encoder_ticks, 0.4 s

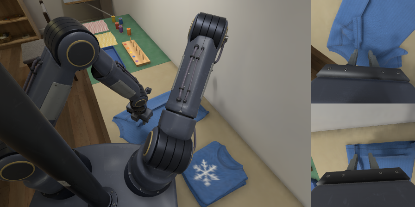R joints 10 47 -18 91 -2 19 44, 556 -373 859, 31 -3 -95, -86 -44 -27, 32. L joints -62 62 -16 107 -18 24 36, 343 -100 866, 19 2 -98, -53 -84 -12, 32. Torso joints 566. Base. Camera -157 -172 1559, 66 0 -75, -2 -100 -2
2158,2577,1847,3084,2021,2259,2547,32,1338,2749,1862,3261,1847,2322,2453,32,566,0,0,2048

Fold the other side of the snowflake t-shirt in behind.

2058,2579,1754,3059,1991,2370,2609,32,1390,2700,1909,3246,1860,2388,2402,32,566,0,0,2048
